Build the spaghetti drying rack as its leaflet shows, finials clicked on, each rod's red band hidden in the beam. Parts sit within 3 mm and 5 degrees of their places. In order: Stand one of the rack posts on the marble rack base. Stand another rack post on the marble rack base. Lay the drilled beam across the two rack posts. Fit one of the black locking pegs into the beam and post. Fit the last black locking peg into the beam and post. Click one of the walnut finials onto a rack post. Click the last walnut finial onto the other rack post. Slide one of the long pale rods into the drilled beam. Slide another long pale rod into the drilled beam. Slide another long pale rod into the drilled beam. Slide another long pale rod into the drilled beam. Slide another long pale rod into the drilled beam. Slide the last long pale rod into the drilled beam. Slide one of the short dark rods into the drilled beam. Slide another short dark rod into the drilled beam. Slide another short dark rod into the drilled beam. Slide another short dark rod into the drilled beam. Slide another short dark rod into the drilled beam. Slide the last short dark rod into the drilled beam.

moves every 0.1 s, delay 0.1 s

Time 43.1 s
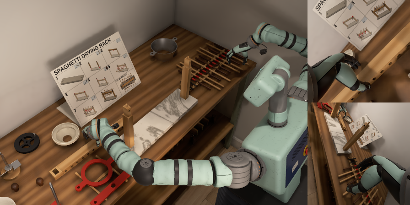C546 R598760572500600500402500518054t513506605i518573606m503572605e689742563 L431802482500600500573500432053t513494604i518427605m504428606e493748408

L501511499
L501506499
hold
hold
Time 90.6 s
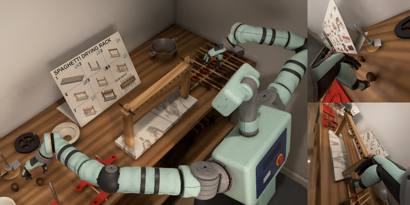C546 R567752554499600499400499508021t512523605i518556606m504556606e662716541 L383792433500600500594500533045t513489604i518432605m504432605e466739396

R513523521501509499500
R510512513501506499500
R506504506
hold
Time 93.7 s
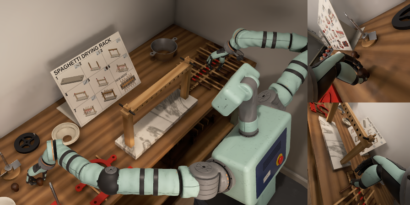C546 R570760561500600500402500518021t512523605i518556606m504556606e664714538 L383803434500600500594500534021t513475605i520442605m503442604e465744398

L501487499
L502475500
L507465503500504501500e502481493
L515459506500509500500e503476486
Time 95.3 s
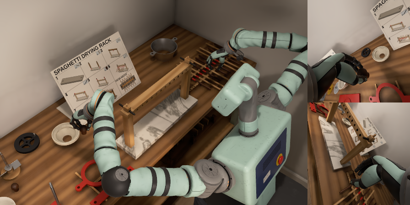C546 R570760561500600500402500518021t512523605i518556606m504556606e664714538 L437745461499600499595501470021t512476605i520442605m503442604e474714382

L550462525500515499500
L549463525500515499500
L547468523500514499500
L544474521500513499500
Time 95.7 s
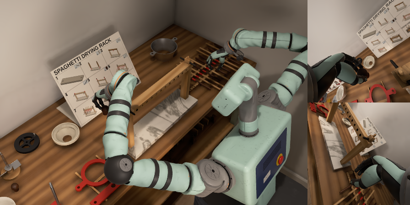C546 R570760561500600500402500518021t512523605i518556606m504556606e664714538 L458730473499600499586500450021t512476605i520442605m503442604e476707390

R501498499 L536485516500511499500
L526496511500508499500
L516506506501505500500
L508510503501504500500
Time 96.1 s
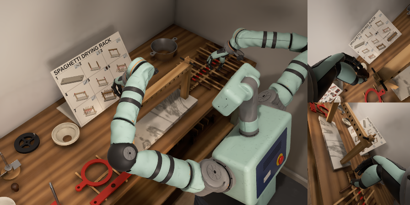C546 R571760561500600500402500518021t512523605i518556606m504556606e664714538 L472725480500600499578500438021t512476605i520442605m503442604e477704395

L503507500
hold
hold
hold
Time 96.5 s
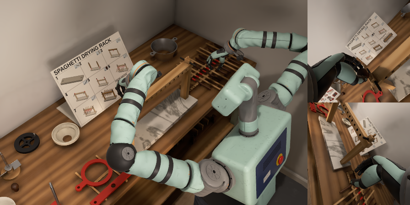C546 R571760561500600500402500518021t512523605i518556606m504556606e664713538 L473728480500600500577500436021t512476605i520442605m503442604e476705394

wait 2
L499499498
hold
L500499498
hold
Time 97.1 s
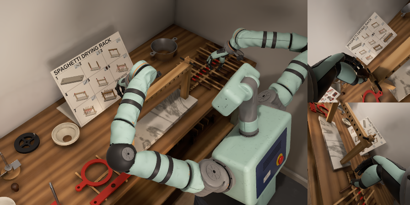C546 R570760561500600500402500518021t512523605i518556606m504556606e664713538 L473728480500600500577500436021t512476605i520442605m503442604e476705394

hold
L501503499
L501507499
L500507499
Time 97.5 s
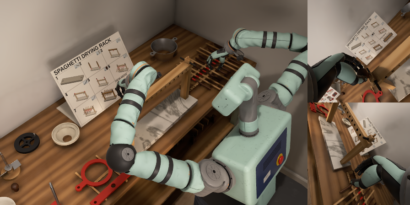C546 R571760561500600500402500518021t512523605i518556606m504556606e664713538 L473730480500600500577500436021t512476605i520442605m503442604e476706394

L500506499
L500505498
L501503498
L501501499
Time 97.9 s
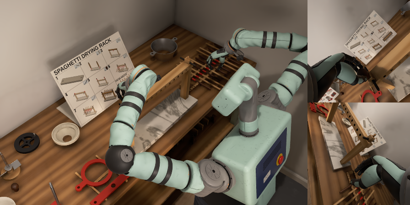C546 R570760561500600500402500518021t512523605i518556606m504556606e664713538 L473733480500600500577500436021t512476605i520442605m503442604e476707394

hold
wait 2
Lt500491498i499504499m500505498
Lt500499500i500501500m500501500
Lt500501500i500499500m500499500
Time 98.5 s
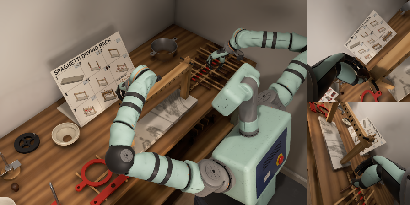C546 R571760561500600500402500518021t512523605i518556606m504556606e664713538 L473733480500600500577500436022t512476605i520442605m503442604e475707394

Lt500501500i500498500m500498500
Lt500501500i500497500m500497500
Lt500502500i500497500m500497500
Lt500508499i499495500m500494500
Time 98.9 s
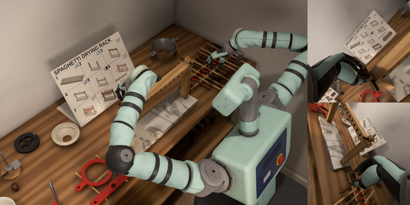C546 R571760561500600500402500518021t512523605i518556606m504556606e664713538 L473733480500600500577500436026t512478606i520439605m503439604e475707394

Lt500507499i498497500m500496501
Lt501504499i498500500m500498501
Lm500502501
hold
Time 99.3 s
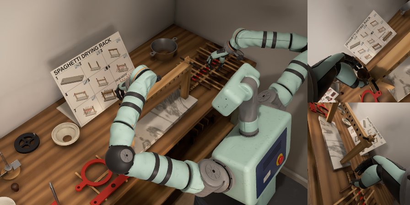C546 R571760561500600500402500518021t512523605i518556606m504556606e664713538 L473733480500600500577500436036t512484605i519436605m503435605e475707394

hold
L500494498
L501485498
L505483495
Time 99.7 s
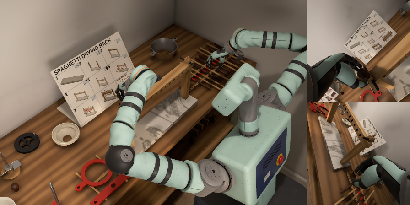C546 R570760561500600500402500518021t512523605i518556606m504556606e664713538 L473732480500600500577500436034t513484604i518437605m503437605e476706394

L510488490500501500500
L511496489
L507503493
L502507497
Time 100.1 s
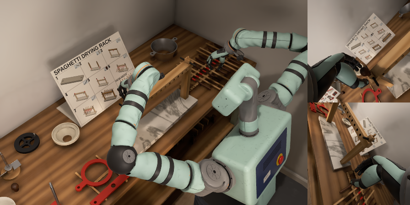C546 R571760561500600500402500518021t512523605i518556606m504556606e664713538 L477728477500600500576500435034t513484604i518437605m503437605e477705391

L500507499
L501507499
L500509498
L499510499m501499501
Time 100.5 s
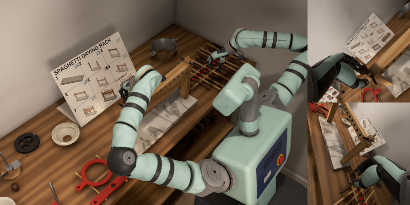C546 R571760561500600500402500518021t512523605i518556606m504556606e664714538 L477730477499600501576501435034t513484604i518438605m503438605e477706391

L499509499i499499501
hold
Li499499502
Li499499502m501499501
L500503499t500505500i499492501m501493501
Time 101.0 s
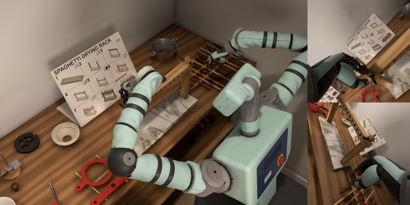C546 R571760561500600500402500518021t512523605i518556606m504556606e664714538 L477730477498600501576502435034t513484604i518438605m503438605e477706391

L499493499499500498500i499491501m501492501
L499482498500500499500i500491500m501492500
L501470497500499501500i500498500m500497500
L502468492500496501500i501502499m499501499
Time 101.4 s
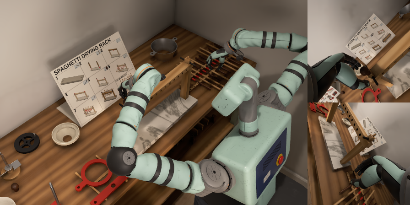C546 R570760562500600500402500518021t512523605i518556606m504556606e664714538 L476725477499600501576501435047t513489604i517429606m504430606e478703392

L500474487501493500500
L496484477500490500500m500502500
L491494465500488500500i500501500
L488504453500485500500
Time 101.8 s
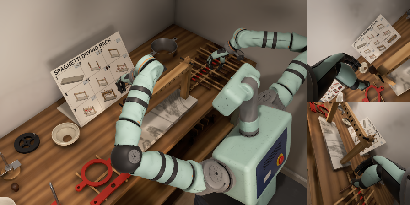C546 R571760561500600500402500518021t512523605i518556606m504556606e664714538 L476716469498600501584502445045t513489604i518431605m503431605e481700385

L487512443500482500500
L486516439500480500500
L486518438499479499500
L486520439499479499500
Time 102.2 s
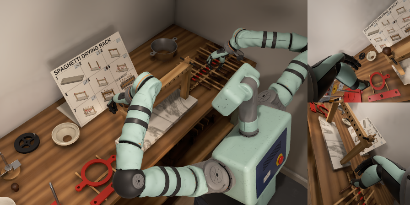C546 R571760561500600500402500518021t512523605i518556606m504556606e664714538 L470722445498600502595503470045t513489604i518432605m504432605e485707365

L486520440499480500500
L486519439499480500500
L486519439499479499500
L486519439499479499500
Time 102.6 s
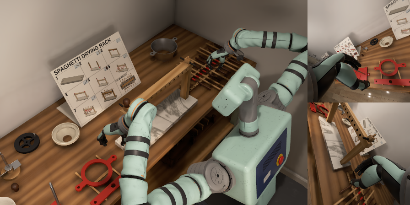C546 R570760561500600500402500518021t512523605i518556606m504556606e664714538 L464731419498600502600502500045t513489604i518432605m504432605e492721348

L486519439498479500500
L487517442498480500500e531518472
L489514448499482500500e534508476
L491510458499486500500e528503483
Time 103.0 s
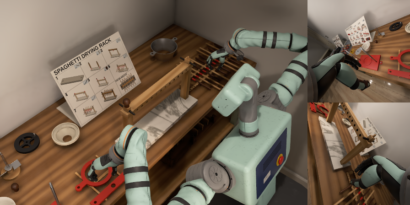C546 R570760561500600500402500518021t512523605i518556606m504556606e664714538 L458739393499600501596501529045t513489604i518432605m504432605e505730336

L494505471499490500500e518500490
L497502483499494500500e511498495
L499500493
hold
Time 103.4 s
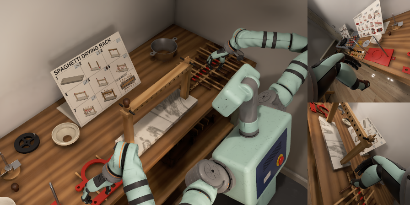C546 R570760561500600500402500518021t512523605i518556606m504556606e664714538 L456742382499600500591501541045t513489604i518432605m504432605e511730333

hold
hold
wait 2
L502499500
hold
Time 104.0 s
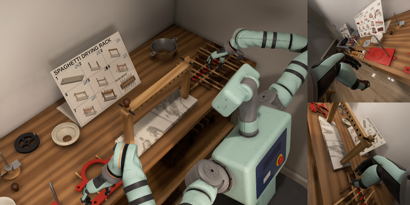C546 R570760561500600500402500518021t512523605i518556606m504556606e664714538 L456742382499600500591501541045t513489604i518432605m504432605e511730333

hold
hold
B500501497
B502503489
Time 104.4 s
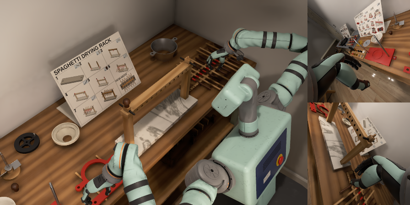C546 R571760561500600500402500519021t512523605i518556606m504556606e664714538 L456742383499600500591501541045t513489604i518432605m504432605e511730333

B503505477
B505507465
B507509454
B508511445
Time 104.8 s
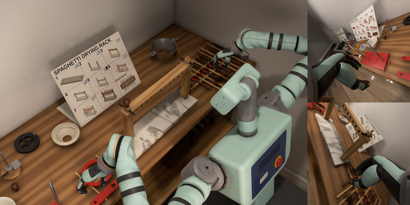C546 R581760563500600500404500528021t512523605i518556606m504556606e671714530 L449742397499600500595501532045t513489604i518432605m504432605e498730342

B509513437
B510514430
B510515426
B511516424
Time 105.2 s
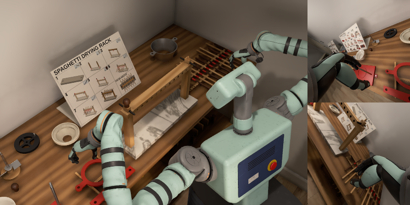C546 R602760562500600500412500548021t512523605i518556606m504556606e684714511 L438742427499600500599501511045t513489604i518432605m504432605e476730363

B511516424
B511515426
B510514430
B509513436
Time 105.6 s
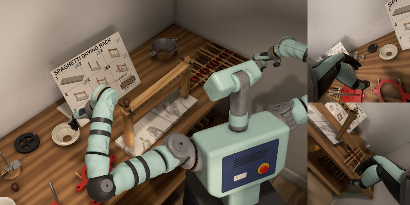C546 R624760556500600500425500566021t512523605i518556606m504556606e693714488 L434742462499600500599501489045t513489604i518432605m504432605e456730391

B508511444
B507509453
B505507464
B503505476
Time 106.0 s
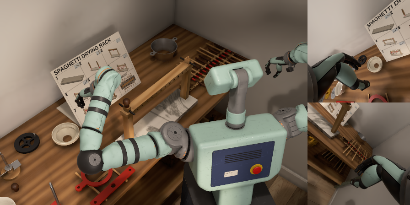C546 R638760550500600500435500576021t512523605i518556606m504556606e696714473 L436742484499600500597501475045t513489604i518432605m504432605e448730411

B501503489
hold
hold
hold
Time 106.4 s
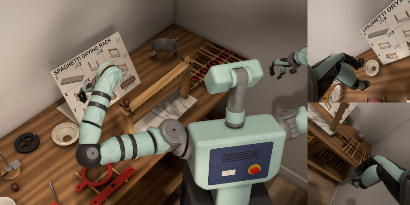C546 R640760549500600500437500578021t512523605i518556606m504556606e696714471 L437742487499600501596501473045t513489604i518432605m504432605e447730413

hold
hold
hold
hold
L490503494500497500500
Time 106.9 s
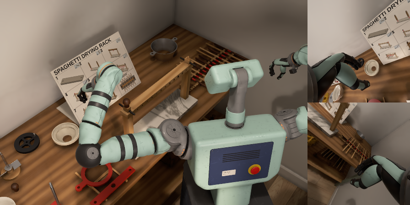C546 R639760549500600500437500578021t512523605i518556606m504556606e696714471 L437742487499600501596501473045t513489604i518432605m504432605e447730413

L477507489500493500500
L461509487500488500500e501509494
L449511487500484500500e499509498
L442513488500483500500e497508503
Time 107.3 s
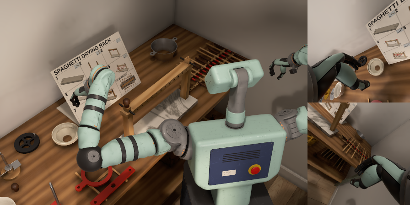C546 R640760549500600500437500578021t512523605i518556606m504556606e696714471 L424746483500600500599500486045t513489604i518432605m504432605e447733411

L440515489500482501500e496506506
L442520488500482502500e496504508
L445525485500482502500e496503508
L450528480501482501500e497503505
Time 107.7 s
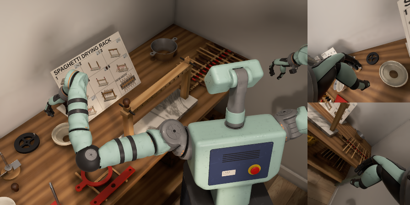C546 R639760549500600500437500578021t512523605i518556606m504556606e696714471 L398754477501600500599499512045t513489604i518432605m504432605e445735414

L454531473501482501500e498503503
L459532465500482502500e500504499
L464531459500482502500e502505495
L469529454500482501500e502505495
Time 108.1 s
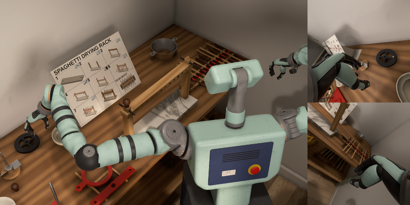C546 R639760549500600500437500578021t512523605i518556606m504556606e696714471 L379768465501600500592499539045t513489604i518432605m504432605e445737414

L471528451500482501500e501504497
L473528450500482502500e501504498
L476526449500483501500e500504500
L480524453500484501500e498505503
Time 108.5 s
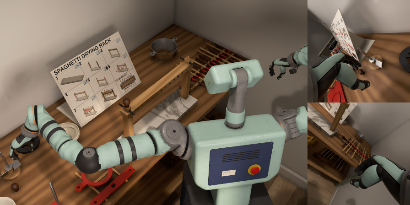C546 R639760549500600500437500578021t512523605i518556606m504556606e696714471 L367782444501600500578499562045t513489604i518432605m504432605e445739413

L484521460500486501500e498504505
L489516472500490501500e498503506
L494511483499494501500
L498505491499497501500
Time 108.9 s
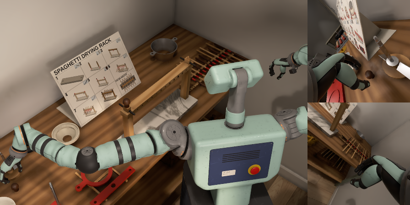C546 R639760549500600500437500578021t512523605i518556606m504556606e696714471 L360791429501600500566499575045t513489604i518432605m504432605e444740415

L500500497
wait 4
L501498500
hold
hold
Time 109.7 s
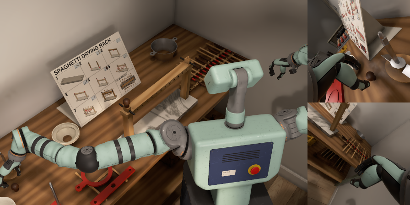C546 R639760549500600500437500578021t512523605i518556606m504556606e696714471 L360792428500600500565500576045t513489604i518432605m504432605e444740416

L502507500
L502515500501499500500
L501517500
L501516500
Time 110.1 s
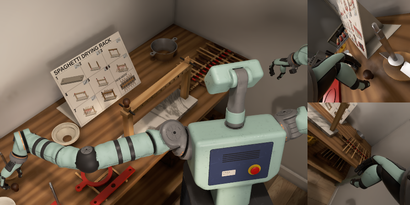C546 R639760549500600500437500578021t512523605i518556606m504556606e696714471 L360798428500600500564500577045t513489604i518432605m504432605e444741416

L501514500
L501510499
L501504499
L501500499
